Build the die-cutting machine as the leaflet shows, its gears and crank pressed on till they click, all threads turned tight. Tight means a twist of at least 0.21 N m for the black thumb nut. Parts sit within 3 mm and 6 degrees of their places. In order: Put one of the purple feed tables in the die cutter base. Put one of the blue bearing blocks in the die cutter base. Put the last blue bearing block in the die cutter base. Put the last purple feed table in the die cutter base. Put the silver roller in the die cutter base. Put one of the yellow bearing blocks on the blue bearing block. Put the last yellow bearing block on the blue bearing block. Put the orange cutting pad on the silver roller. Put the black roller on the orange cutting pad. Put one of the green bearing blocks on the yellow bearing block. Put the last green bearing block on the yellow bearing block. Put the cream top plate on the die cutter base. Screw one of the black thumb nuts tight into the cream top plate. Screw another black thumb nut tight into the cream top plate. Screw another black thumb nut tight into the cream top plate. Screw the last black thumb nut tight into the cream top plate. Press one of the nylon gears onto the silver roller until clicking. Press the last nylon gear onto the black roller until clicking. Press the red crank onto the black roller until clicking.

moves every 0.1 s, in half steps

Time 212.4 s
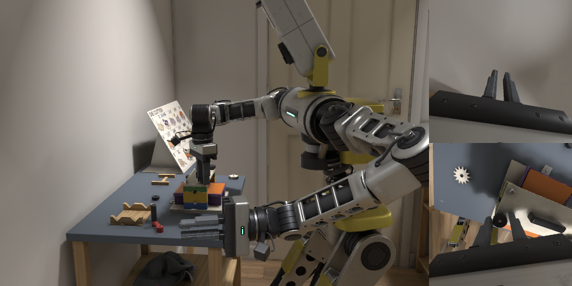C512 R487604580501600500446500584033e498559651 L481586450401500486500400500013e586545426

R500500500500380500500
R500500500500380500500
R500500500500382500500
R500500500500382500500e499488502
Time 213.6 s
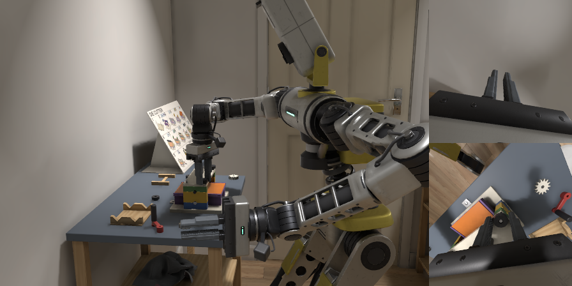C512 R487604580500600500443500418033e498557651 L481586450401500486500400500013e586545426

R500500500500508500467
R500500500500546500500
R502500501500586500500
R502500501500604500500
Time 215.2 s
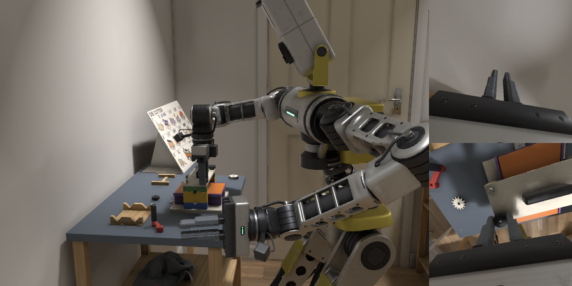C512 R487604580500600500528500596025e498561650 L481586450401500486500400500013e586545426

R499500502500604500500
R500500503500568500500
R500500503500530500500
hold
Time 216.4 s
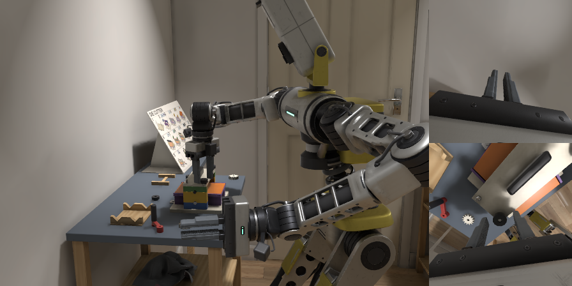C512 R487601580500600500562500578050e498561650 L481586450401500486500400500013e585545426

R476446514500472500500e497446513
R455450530500452500500e505452519
R441480540500434500500e512476523
R432514545500422500500
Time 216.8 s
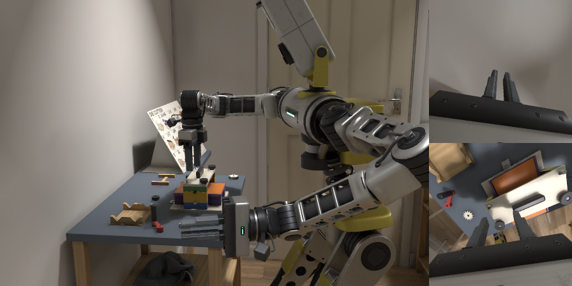C512 R477594587500600500528500596050e499553654 L481586450401500486500400500013e586545426

R429534548500418500500
R428542550500418500500
R428544550502418501500
R428542550500416503500
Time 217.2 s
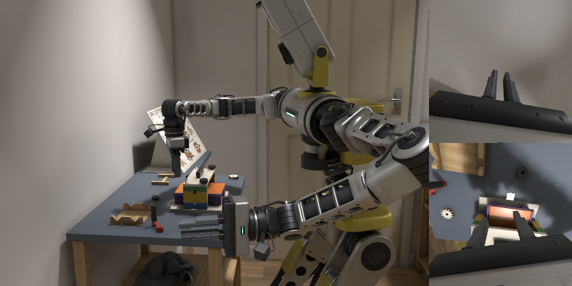C512 R461603598501600500469500595050e502555657 L481586450401500486500400500013e586545426

R428542547499416502500
R428542547500418500500
R431546547502420501500
R436548543500426503500
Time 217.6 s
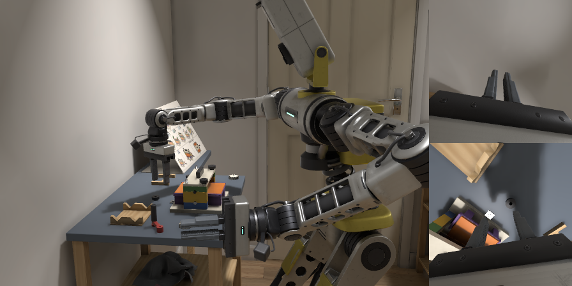C512 R447612608501600500421500561050e501557656 L481586450401500486500400500013e586545426

R456546529499448502500
R480542512499474502500
R493526502
R499508502502498501500
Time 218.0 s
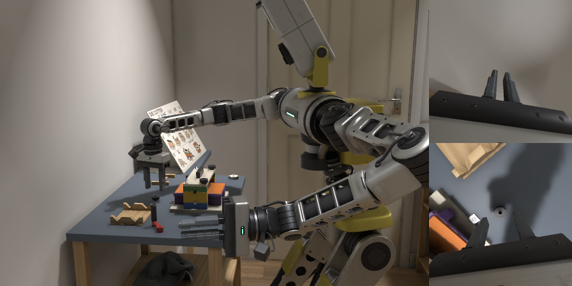C512 R442619611500600500411500546050e500560654 L481586450401500486500400500013e586545426

R500500500
hold
R501502498
R501514498
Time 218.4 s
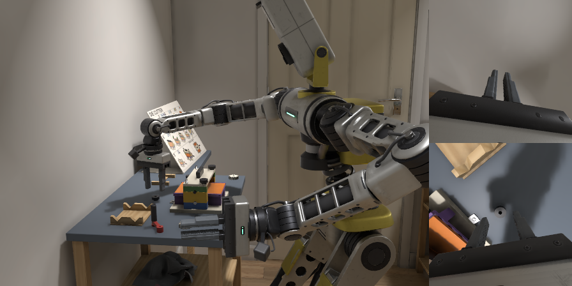C512 R442619611500600500411500546050e500560654 L481586450401500486500400500013e586545426

R501528498
R500536497
R500534500
R500526500
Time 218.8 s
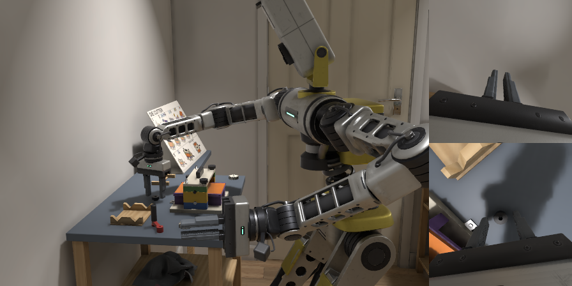C512 R442626611500600500411500546050e500562653 L481586450401500486500400500013e586545426

R500520500
hold
hold
hold
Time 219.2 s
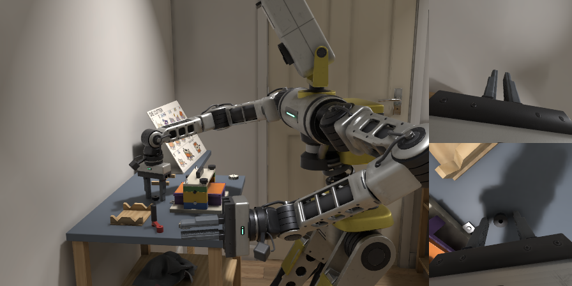C512 R442628611500600500411500546050e500563653 L481586450401500486500400500013e586545426

R500500500500500500460
R500500500500500500460
R500500500500500500468
hold
R500488500
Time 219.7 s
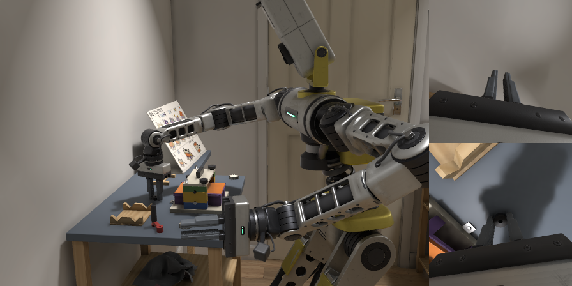C512 R442628611500600500411500546025e500563653 L481586450401500486500400500013e586545426

R500468500
R501440498500496500500
R505416494500488500500
R512404489500472500500
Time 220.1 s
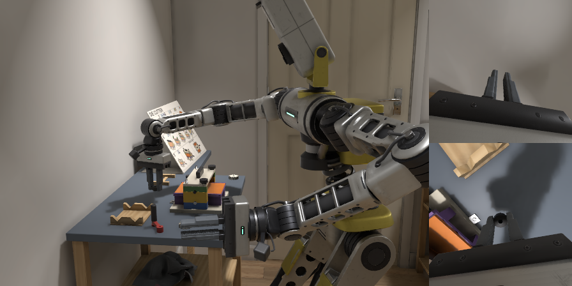C512 R443616610500600500410500543025e500559654 L481586450401500486500400500013e586545426

R518404484500454500500
R526418478500436497500
R531442471501424498500e497472500
R534466468500418500500e499478502
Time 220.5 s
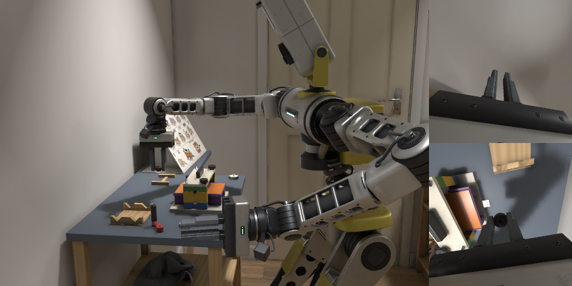C512 R448599606500600500400500500025e500552655 L481586450401500486500400500013e586545426

R534482468500416500500
R533494470501414498500
R533498470500414497500
R534502468498416499500
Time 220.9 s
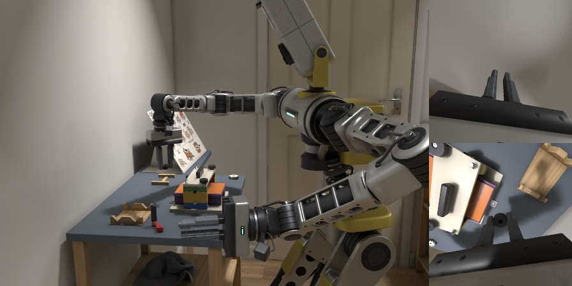C512 R455597599500600500420500441025e500551655 L481586450401500486500400500013e586545426

R534504468500416500500
R534504468500416500500
R534504468500416500500
R534504468500416500500
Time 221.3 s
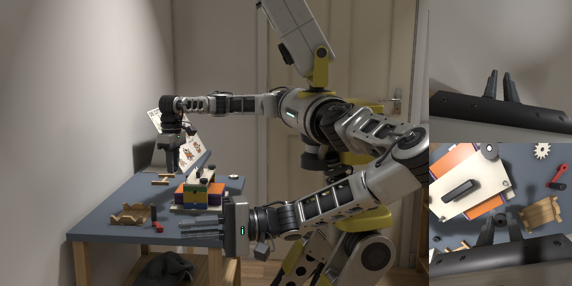C512 R462598592500600500470500405025e499551654 L481586450401500486500400500013e586545426

R533504470500414500500
R533504470500414500500
R534504468498416499500
R531504471501424498500
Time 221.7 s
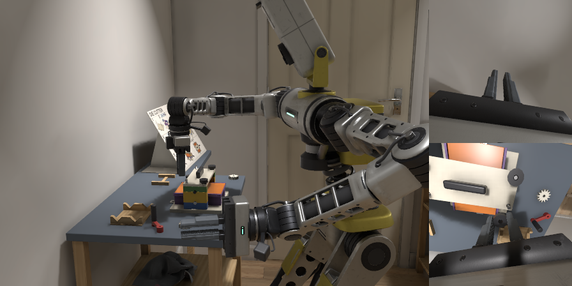C512 R469598585500600500532500405025e497552652 L481586450401500486500400500013e586545426

R525502479500438500500
R516500487500460500500
R508500494
R501500498500496500500
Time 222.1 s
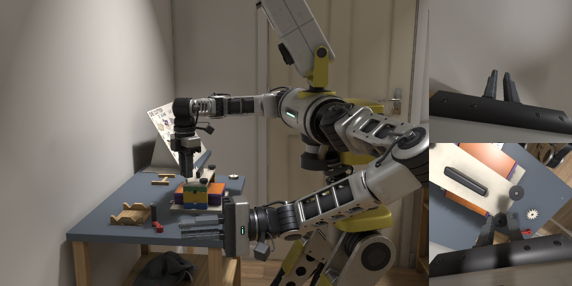C512 R473599582500600500560500420025e496553650 L481586450401500486500400500013e586545426

hold
hold
R500502500500476500500
R498506499500452500500e500494500
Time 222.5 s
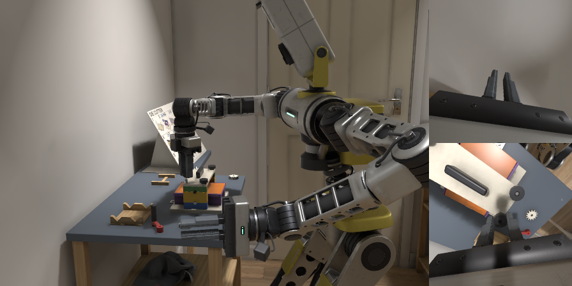C512 R473599582500600500565500424025e496553650 L481586450401500486500400500013e586545426

R498508499500442500500
R499508502500444500500
R500516500500464500500
R500520500500494500500
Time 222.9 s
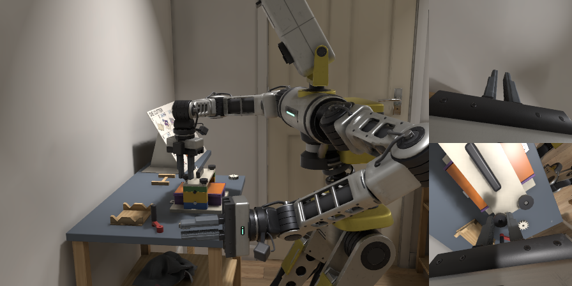C512 R473601582500600500588500453025e496552650 L481586450401500486500400500013e586545426

R500514500500548500500
R500504500500596500500
R500504500500618500500
R500504500500622500500
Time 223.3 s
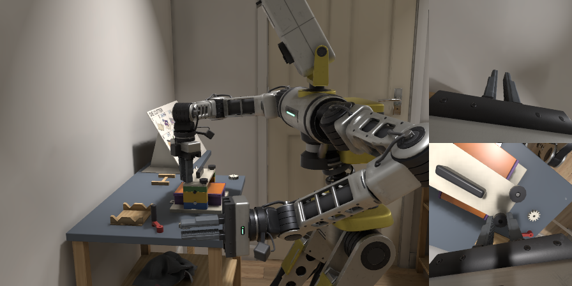C512 R473602582500600500550500413025e497554650 L481586450401500486500400500013e586545426

R500504500500622500500
R500504500500624500500
R500504500500624500500
R500504500500624500500
